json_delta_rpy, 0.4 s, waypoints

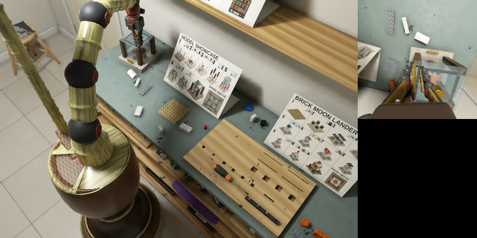R 562 452 188, 1 0 -100, -46 89 -1, 7. Base. Camera -65 -753 1298, 35 47 -81, 79 -61 -1

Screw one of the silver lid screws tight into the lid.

{"arm": {"position": {"x": 0.0, "y": -2.2, "z": -2.0}, "rotation": {"roll": 0.1, "pitch": -0.1, "yaw": -18.8}, "grip": 0.00}, "base": {"forward": 0.0, "left": 0.1, "turn_left": 0.0}}
